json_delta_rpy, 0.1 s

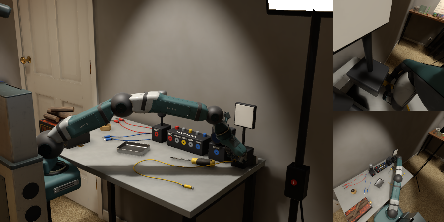R 599 -530 35, 37 28 -89, 6 -96 -28, 0, tips 15 36 106, 18 56 109, 7 45 63. Camera -635 -1294 669, 70 66 -28, 69 -73 1

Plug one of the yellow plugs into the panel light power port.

{"arm": {"position": {"x": 0.7, "y": -0.1, "z": 0.0}}}
